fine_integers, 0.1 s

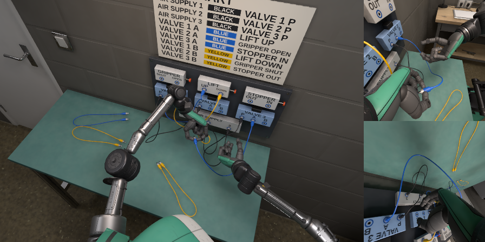R 608 -43 237, 99 14 0, -8 59 -81, 29, tips 15 25 124, 24 69 125, 6 69 125, -10 40 66, -22 39 60. L 572 108 224, -59 -4 -81, -46 84 30, 2, tips 18 -34 107, 19 -56 108, 6 -45 63, -10 -43 56, -22 -42 51. Base. Camera 42 -32 1104, 56 20 -80, 34 -94 -1
60799,-4283,23708,-8255,13760,-6217,2857,1490,2519,12429,2401,6883,12519,637,6870,12511,-1015,4028,6609,-2152,3908,5967,57240,10755,22377,7331,-24141,-1896,171,1821,-3370,10670,1862,-5627,10809,644,-4454,6286,-994,-4272,5608,-2162,-4188,5076,0,0,0

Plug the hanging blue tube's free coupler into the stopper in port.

57171,-625,23973,-8931,13167,-5466,2878,1490,2524,12430,2383,6918,12500,629,6913,12472,-1022,4035,6550,-2083,3926,5909,57215,10673,22331,7335,-24148,-1889,0,1846,-3810,10512,1961,-5126,10573,642,-4459,6350,-1012,-4285,5674,-2162,-4188,5176,4,-2,-1
